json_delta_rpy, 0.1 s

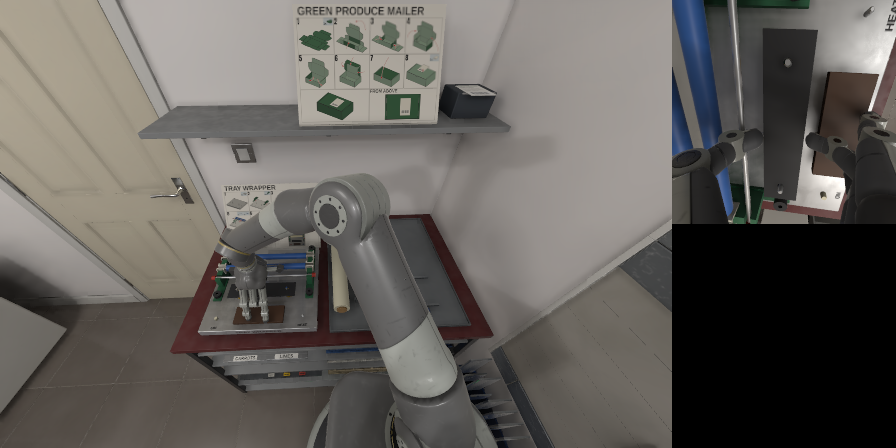R 416 475 81, 10 1 -100, -99 -14 -10, 53, tips 0 -39 164, 30 106 172, 0 38 165, -30 95 176. Base. Camera 22 165 816, 72 7 -69, 10 -99 0

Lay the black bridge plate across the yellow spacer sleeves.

{"arm": {"position": {"x": 0.0, "y": 0.1, "z": 10.9}, "grip": 0.36}}
